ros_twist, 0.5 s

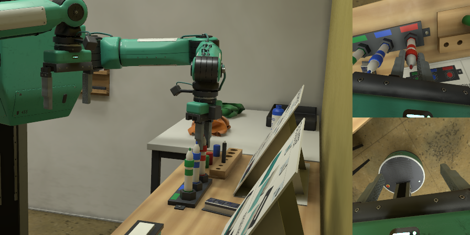R 458 -202 255, 0 0 -100, 0 -100 0, 110. L 626 141 119, 0 0 -100, 3 100 0, 23. Base. Camera 1360 -1026 453, -57 80 -19, 81 58 4

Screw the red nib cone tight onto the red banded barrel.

right_twist: {linear: {x: 0.000, y: 0.000, z: 0.000}, angular: {x: 0.00, y: 0.00, z: 0.00}}
right_gripper: {position: 0.110}
left_twist: {linear: {x: 0.001, y: 0.001, z: 0.001}, angular: {x: 0.00, y: 0.01, z: 0.07}}
left_gripper: {position: 0.033}
cmd_vel: {linear: {x: 0.000, y: 0.000}, angular: {z: 0.000}}
